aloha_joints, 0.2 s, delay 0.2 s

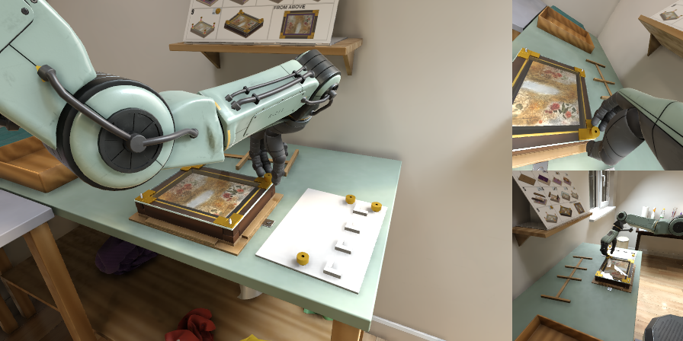R joints -8 28 68 35 -83 -73, 644 206 76, 1 -1 -100, 17 99 0, 30, tips 19 31 148, 31 81 150, 8 80 150, -13 48 80. Torso joints 740. Base. Camera 242 -281 411, 53 71 -46, 79 -61 -3
[-0.147, 0.484, 1.179, 0.606, -1.448, -1.269, 0.26, 0.019, 0.031, 0.148, 0.031, 0.081, 0.150, 0.008, 0.080, 0.150, -0.013, 0.048, 0.080, 0.740, 0.000, 0.000, 0.000]

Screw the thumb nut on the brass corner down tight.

[-0.156, 0.702, 0.793, 0.637, -1.604, -1.742, 0.26, 0.019, 0.031, 0.148, 0.031, 0.081, 0.150, 0.008, 0.081, 0.150, -0.013, 0.048, 0.080, 0.740, 0.000, 0.000, 0.000]
